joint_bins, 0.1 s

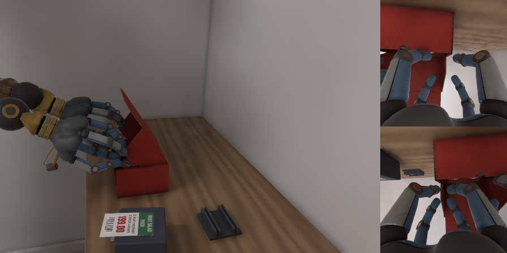R joints -1 -22 -10 104 -33 -23 -8, 602 -168 141, 89 -3 -46, 37 65 66, 32, tips 0 -26 179, 25 0 178, 0 26 179, -26 0 179. L joints -30 -11 -8 96 -56 -43 25, 611 6 140, 89 1 -46, -35 65 -67, 70, tips 0 45 179, 53 0 180, 0 -45 179, -45 0 179. Torso joints 639. Base. Camera 545 -927 532, 31 88 -37, 95 -31 6

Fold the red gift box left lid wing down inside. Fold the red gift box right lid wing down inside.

128 123 128 133 125 127 126 42 128 128 128 128 128 128 128 128 128 128 128 128 127 124 126 136 129 123 125 92 128 128 128 127 129 128 128 128 128 128 128 128 128 128 128 128
